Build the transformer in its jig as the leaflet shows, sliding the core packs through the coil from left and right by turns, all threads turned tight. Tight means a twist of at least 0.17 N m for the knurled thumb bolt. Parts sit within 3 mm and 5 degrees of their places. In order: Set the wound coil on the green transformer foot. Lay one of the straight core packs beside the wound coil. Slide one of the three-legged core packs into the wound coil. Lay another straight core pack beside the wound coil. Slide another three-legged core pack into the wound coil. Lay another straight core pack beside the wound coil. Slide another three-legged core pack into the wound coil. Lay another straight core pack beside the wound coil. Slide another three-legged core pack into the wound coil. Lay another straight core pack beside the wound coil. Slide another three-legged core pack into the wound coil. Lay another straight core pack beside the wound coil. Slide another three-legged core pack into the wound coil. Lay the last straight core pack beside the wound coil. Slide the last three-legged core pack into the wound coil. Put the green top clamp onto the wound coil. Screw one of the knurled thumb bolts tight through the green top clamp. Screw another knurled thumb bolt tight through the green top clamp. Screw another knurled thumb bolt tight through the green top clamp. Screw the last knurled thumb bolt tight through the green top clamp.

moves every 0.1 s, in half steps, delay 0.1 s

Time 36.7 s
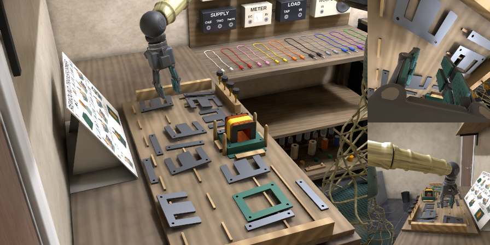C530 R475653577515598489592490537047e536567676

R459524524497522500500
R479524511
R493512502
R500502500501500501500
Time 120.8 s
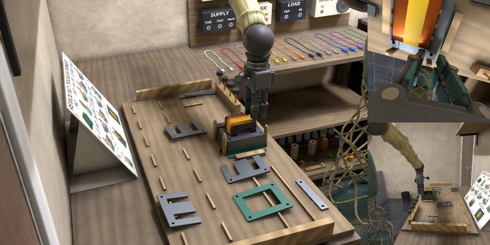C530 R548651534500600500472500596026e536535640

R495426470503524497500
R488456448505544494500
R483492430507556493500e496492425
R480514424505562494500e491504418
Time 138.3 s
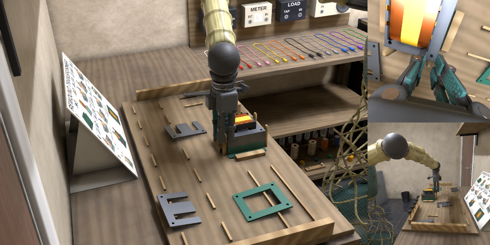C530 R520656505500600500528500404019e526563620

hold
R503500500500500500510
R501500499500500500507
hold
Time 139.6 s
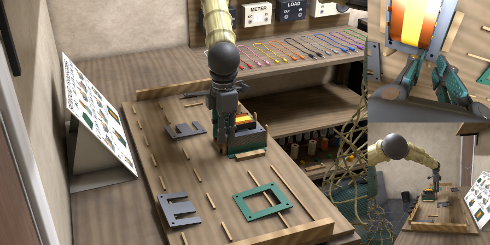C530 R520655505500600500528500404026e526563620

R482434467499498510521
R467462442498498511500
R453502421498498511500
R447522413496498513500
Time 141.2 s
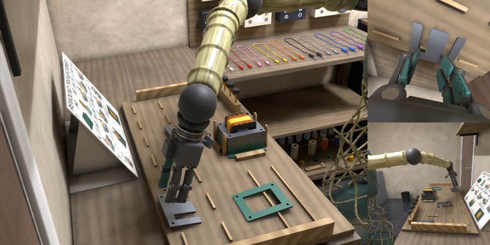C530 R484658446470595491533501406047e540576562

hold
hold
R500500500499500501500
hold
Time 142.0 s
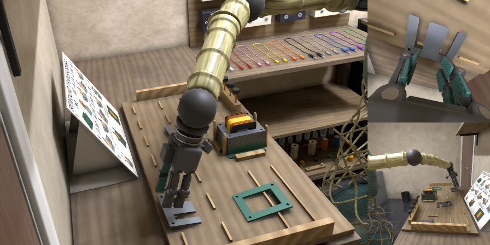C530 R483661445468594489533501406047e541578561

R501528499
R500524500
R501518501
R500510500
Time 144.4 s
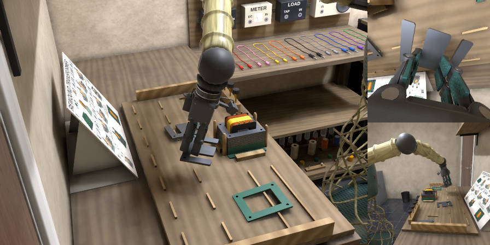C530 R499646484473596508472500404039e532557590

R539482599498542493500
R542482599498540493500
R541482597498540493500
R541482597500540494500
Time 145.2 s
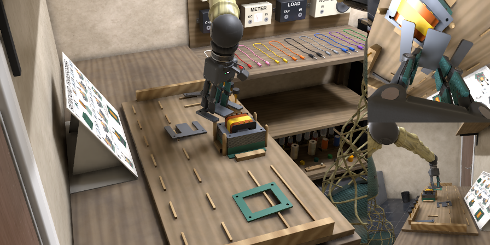C530 R517639529488598515420500441039e531547635

R539510593496540496500
R536532585496540496500
R526554560497534497500
R516566536497526497500
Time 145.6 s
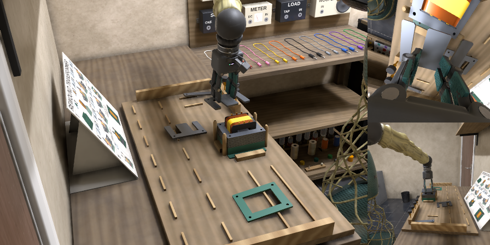C530 R524643545494599514407499463039e532548650

R508554515500514497500
R503534506
R501512501
R503502500
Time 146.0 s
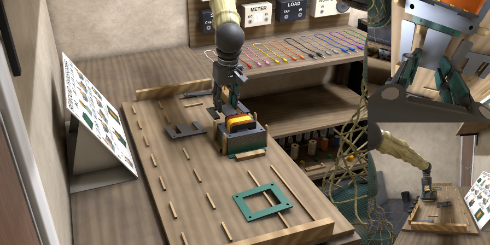C530 R525654549496599515404501472039e532553652

hold
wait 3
R503496497
hold
hold
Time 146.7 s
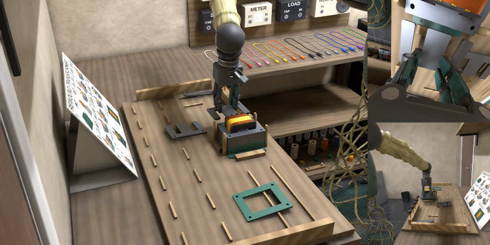C530 R525654549496599514404501471039e531554652

hold
R504498490
R508500480
R509500476
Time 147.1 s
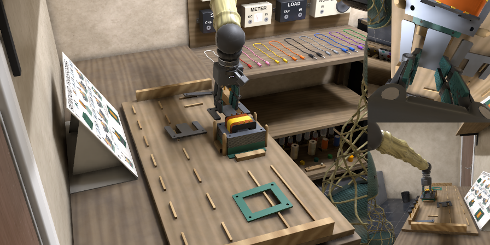C530 R526654548496599514404501471039e531553651

R508500477499500501500
R506500481
R506498481e497504486
R506498479e496504480
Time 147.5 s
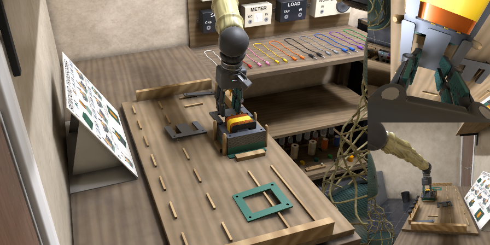C530 R527655543496599514404500471039e530553646

R508498477e496502478
R509498473
R510498471
R509498473
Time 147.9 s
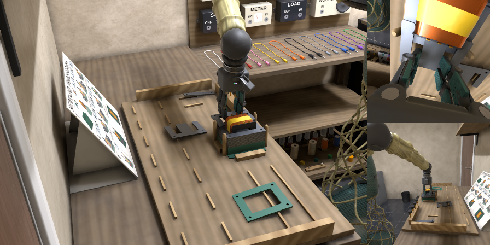C530 R529655538496599514404500471039e530554641

R509498476
R505498486
hold
hold
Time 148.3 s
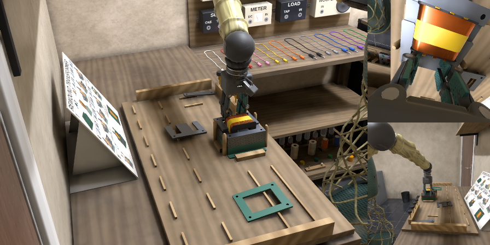C530 R530655533496599514404500471039e529553637

R500500500500500500510
R501500499500500500507
hold
R501500501
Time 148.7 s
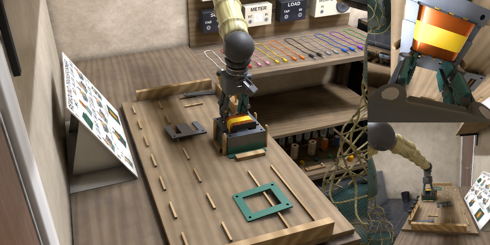C530 R530655533496599514404501472047e529553636

hold
R500490500
R499482504
R494482524493500499500
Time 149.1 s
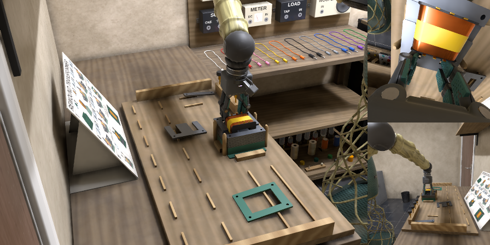C530 R530654533496599514404500471047e529552638

R488490543484500496500
R485502554481500494500
R486512550481500494500
R493530529
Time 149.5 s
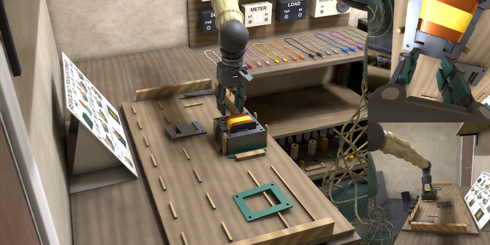C530 R528652541499600505404500472046e531555652

R498544509
R501552499500500500500e491532495
R500548500e493528496
R501530499
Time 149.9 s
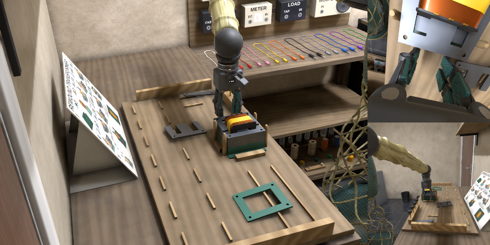C530 R527661545500600500404500471047e531561657

R504508487
R509500476
R512500470
R509500473
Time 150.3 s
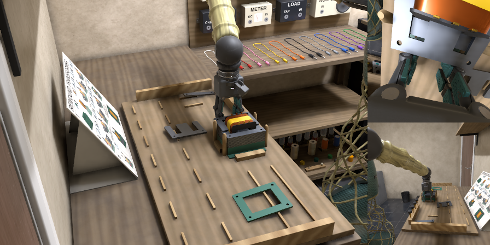C530 R528665542500600500404500471047e529562652

R506498479
R505498486
R505498488
hold
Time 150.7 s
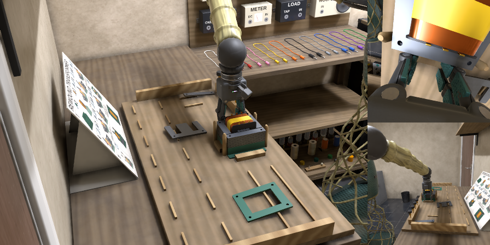C530 R529665538500600500404500471047e529562649

hold
R492494512500488500500
R481490532501474501483
R466490561503458500500
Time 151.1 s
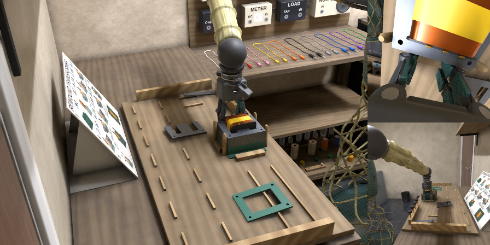C530 R528664539500600500405500468046e529561650

R452492578504444501500
R444492584503438503500e522512580
R443490586504438504500e524514583
R444490587504438504500
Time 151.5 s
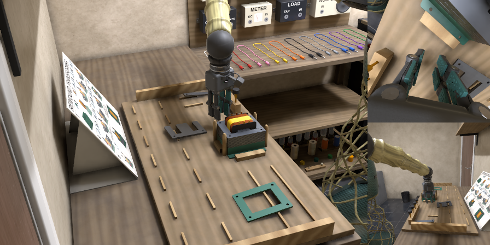C530 R519663554498600502424500435030e533563665

R444492587504438504500
R443492589503436506500
R444492587503436506500
R444492587503438506500
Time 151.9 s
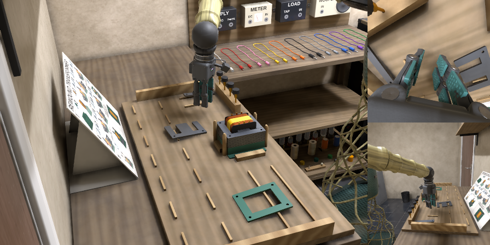C530 R506661573494600502463499407030e540565682

R445490583503438506500
R449492576502442504500e536524564
R455492567502448504500
R467494551502462504500
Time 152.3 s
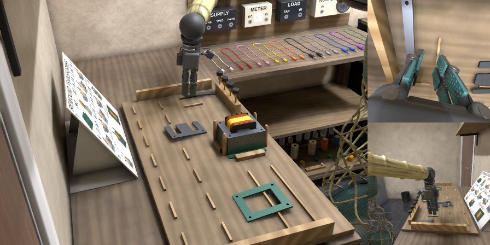C530 R494659591491600499508499400030e548569697

R480496531500476503500
R491498513
R499498504
hold
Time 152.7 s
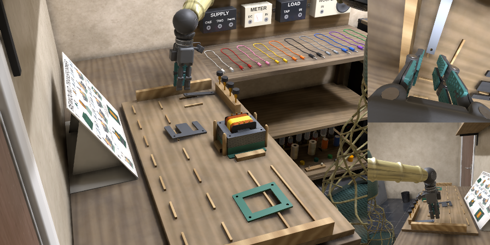C530 R489659600490599497528500404030e552571703

hold
R501512496
R501526496
R500532497
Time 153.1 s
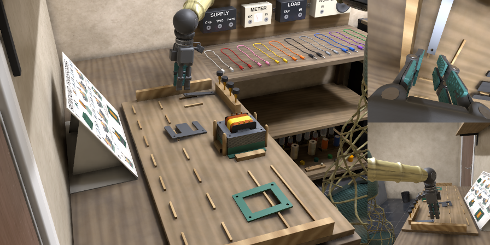C530 R489659600489599497528500404030e551571703

R501528499
R503522500
R501516499
R501508499
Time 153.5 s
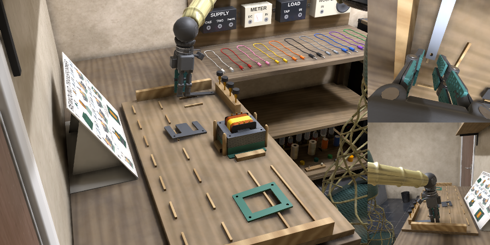C530 R489666600490599497528500404030e550573702

hold
hold
R500498500500498500480
hold
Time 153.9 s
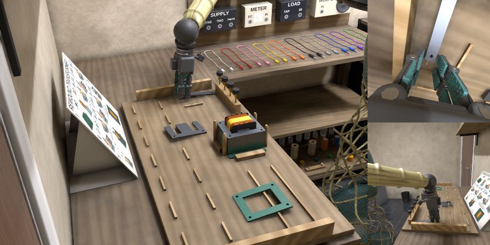C530 R489667599489599497528500404030e550573701

hold
R501500499
hold
hold
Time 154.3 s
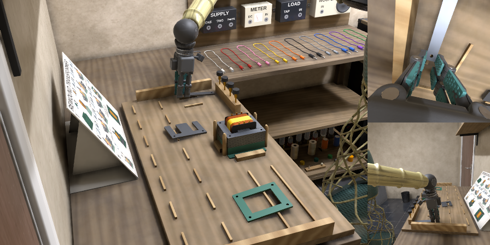C530 R489667599490599497529500404019e550573701

hold
R501480499500506503500
R501460499499514501500
R508444491500536497500
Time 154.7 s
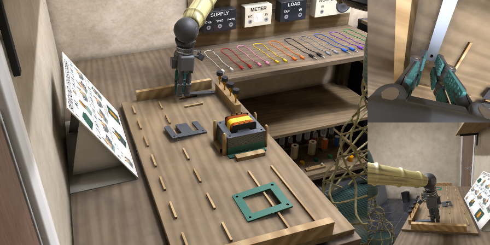C530 R489663599488599497524500403019e551572702

R518442481501558496500
R533458465503568497500
R543478453500570497500e480484468
R549486447500568497500e477486463
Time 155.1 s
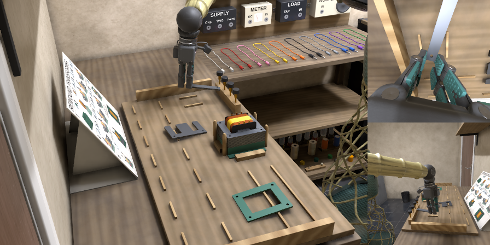C530 R494655594490599502483500402019e549568700

R550488448498568496500e477484460
R550486446498568496500e479480461
R550486446497570497500e479482458
R549486444497570497500e480482460
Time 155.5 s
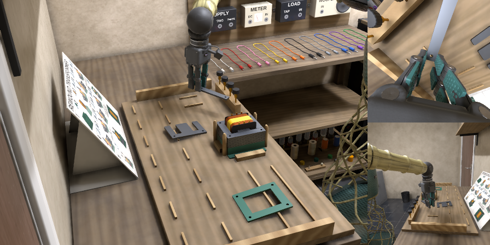C530 R506652581494600506431500428019e544563689

R550488446497568497500e481482458
R550488446497568497500e483484460
R550486446497570497500
R550486446496570499500
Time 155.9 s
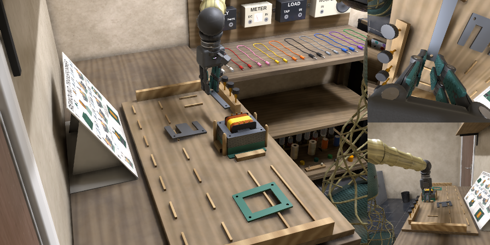C530 R515650571498600506406500466019e540560682

R550486446496568499500
R549486447496568499500
R547488446497568500500
R549488444497570500500e487484458
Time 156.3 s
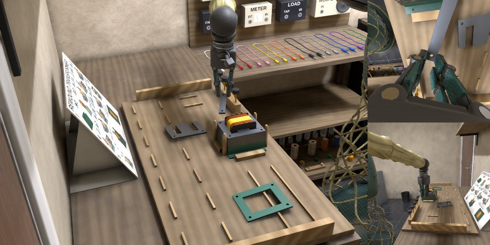C530 R526647559501600504402500518019e537556672

R550486446496570502500
R549486447496570502500
R549486447496568502500
R550488446497568500500
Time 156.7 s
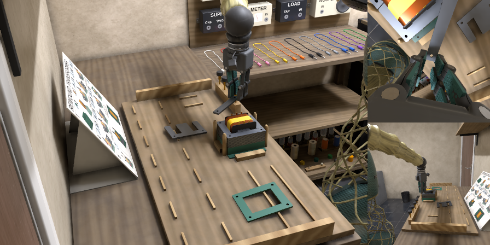C530 R536644547501600502424499565019e535551662

R547492446497568500500e492480447
R541506453497562503500e492488449
R533520465497552503500
R519528479499530501500
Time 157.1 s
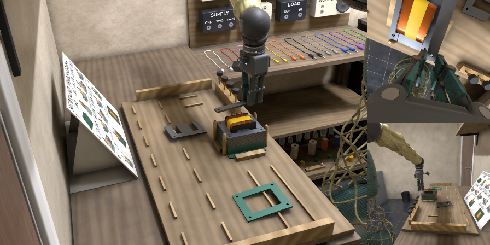C530 R546644537500600501463500593019e533546650

R507528493499510499500
R500518500
hold
hold
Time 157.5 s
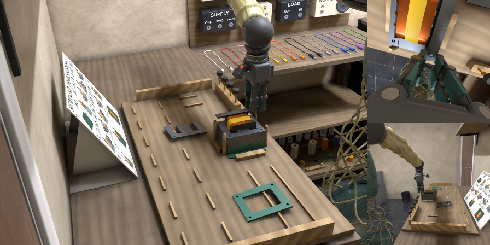C530 R547649535501600500472500596019e532547646

R503498500500500503500
R501498499
hold
hold
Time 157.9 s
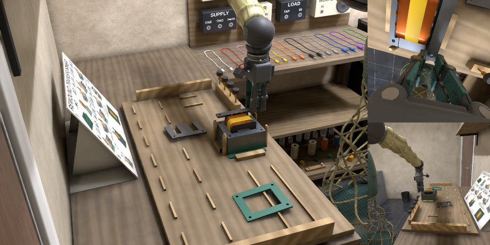C530 R547649535500600500472500596019e532547646

hold
R501508499
R503516497
R501520496
R501518496
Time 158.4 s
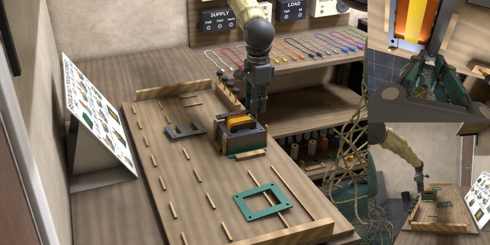C530 R548652535500600500472500596019e532548644

R503514497
R503510497
hold
hold
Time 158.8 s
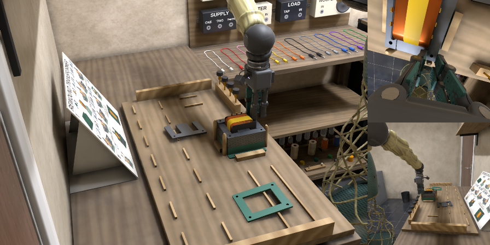C530 R548655534500600500472500596019e531549643

hold
R501500499500500500510
R501500499500500500507
hold
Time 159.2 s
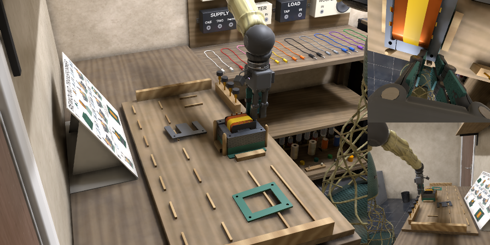C530 R548655534500600500472500596025e531549643

R500500500
hold
hold
hold
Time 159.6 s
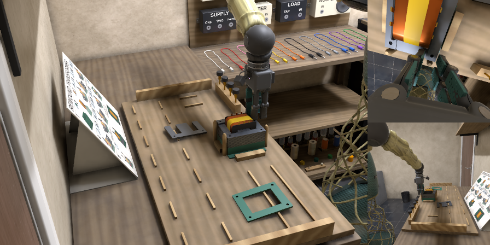C530 R548655534500600500472500596026e531549643

hold
R500500500
hold
R500502500
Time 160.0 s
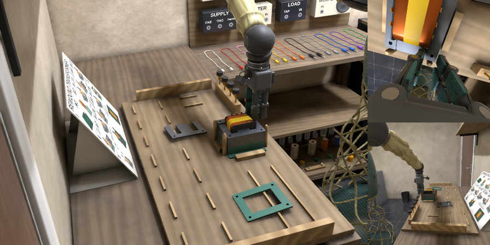C530 R548655534500600500472500596026e531549643

hold
hold
R500480500
R500456500
